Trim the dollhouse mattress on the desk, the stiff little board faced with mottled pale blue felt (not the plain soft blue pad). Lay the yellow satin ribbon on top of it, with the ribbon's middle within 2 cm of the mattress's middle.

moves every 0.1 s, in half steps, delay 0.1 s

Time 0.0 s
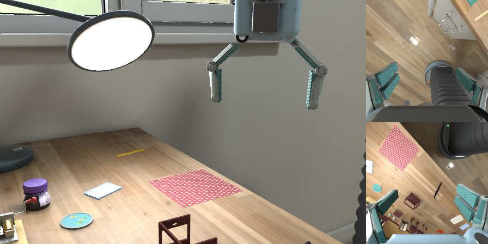C514 R530526377500600500597500474120e533432424 L664527288500600500403500526120e679488343

hold
R499502504502496500500
R494508521506484501500
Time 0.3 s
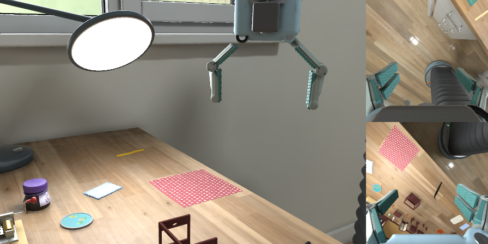C514 R530527377500600500597500475120e533432424 L664527288500600500403500526120e679488343

R484520546511464504500
R473532574519442505500
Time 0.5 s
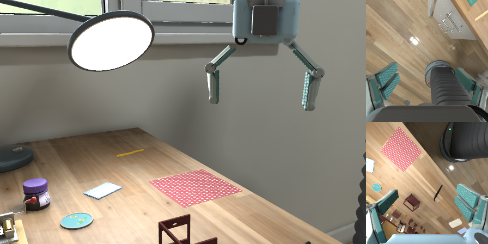C514 R529528380500600503598501482120e533433425 L664527288500600500403500526120e679488343

R463544595529420507500
R453550605535402510500
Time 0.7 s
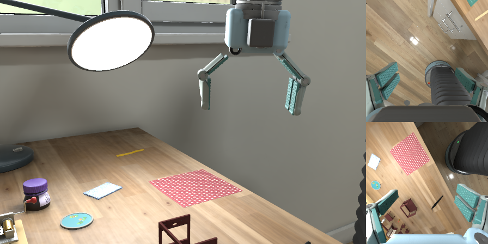C514 R524533391495599512599503515120e527442433 L664527288500600500403500526120e679488343

R448552602538390513500
R446548590542388517500
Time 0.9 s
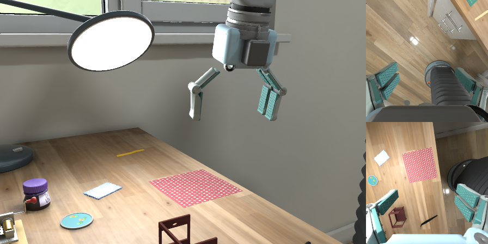C514 R519539401485597519585503553120e523453442 L664527288500600500403500526120e679488343

R447542572543394522500
R454532555543404524500e503610553
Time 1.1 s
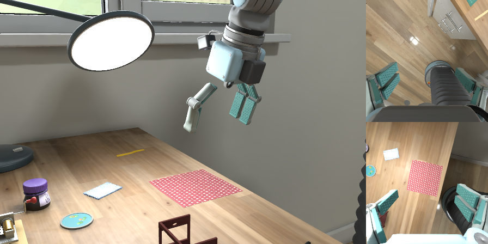C514 R513544409469592523557498582120e522465449 L664527288500600500403500526120e679488343

R464518540540420525500e512612549
R476506532538436525500e521610544
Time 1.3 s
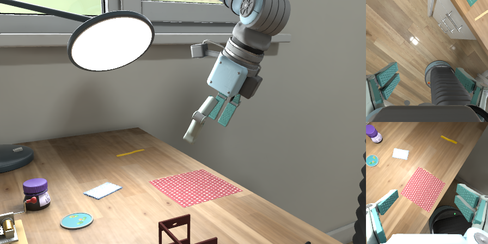C514 R509547412455586524530490595120e523476454 L664527288500600500403500526120e679488343

R487498526533456522500e526596537
R495494519523472518500
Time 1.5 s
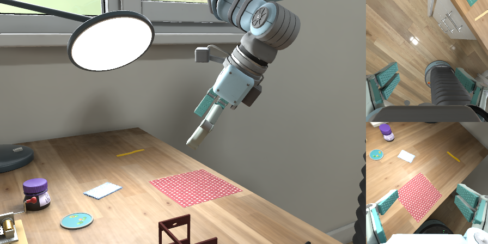C514 R508547415444579524514480597120e525486457 L664527288500600500403500526120e679488343

R500496514516484513500
R501498508509492508500
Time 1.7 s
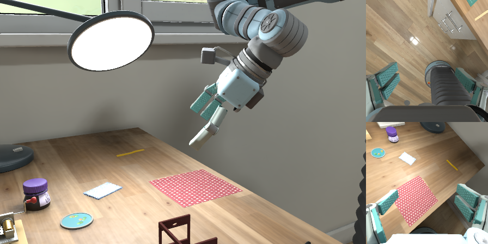C514 R508546416439575525508475596120e527491459 L664527288500600500403500526120e679488343

R499498504
hold
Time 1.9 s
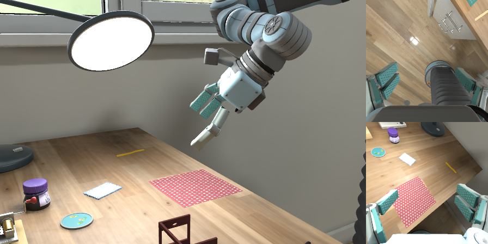C514 R508546416438574525507474596120e528493459 L664527288500600500403500526120e679488343

hold
hold
R500494502 L500494500
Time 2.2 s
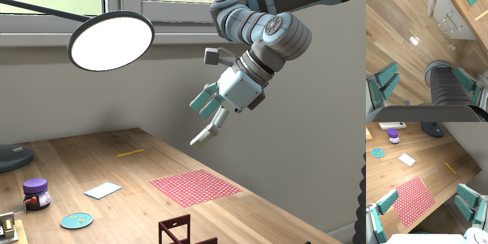C514 R508546416438574525508474596120e528493459 L664527288500600500403500526120e679488343

R500482502e500484500 L500482500e500482500
R500466500e506476503 L500466500e500466500
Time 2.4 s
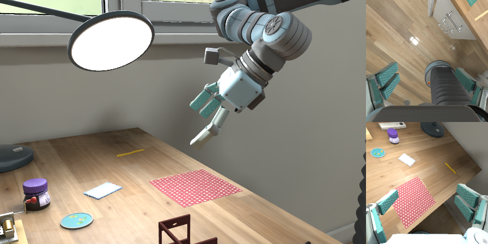C514 R507546417438574525508474596120e528491459 L664526288500600500403500526120e679488343

R500454500e504460501 L502454500e500454500
R502454502e498450500 L502454502e500456500
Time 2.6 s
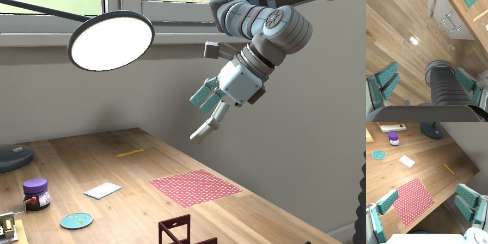C514 R507541416438574525508474596120e528486459 L664521288500600500403500526120e679482343

R502458502e502460500 L502458500e500458500
R500472500e504478503 L500474500e500472500
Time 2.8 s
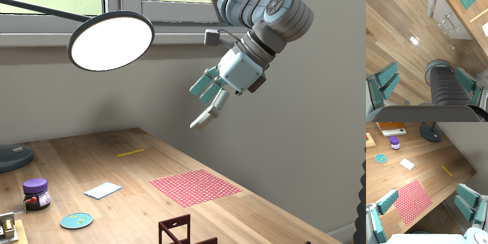C514 R508536417438574525508474596120e528482459 L664516288500600500403500526120e679477343

hold
hold
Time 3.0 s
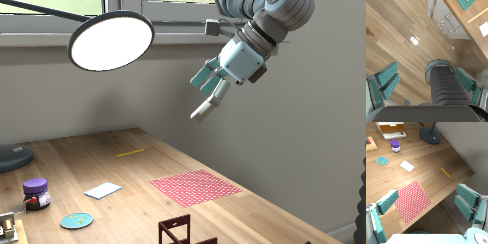C514 R508533417438574525508474596120e528480459 L664514288500600500403500526120e679475343

hold
hold
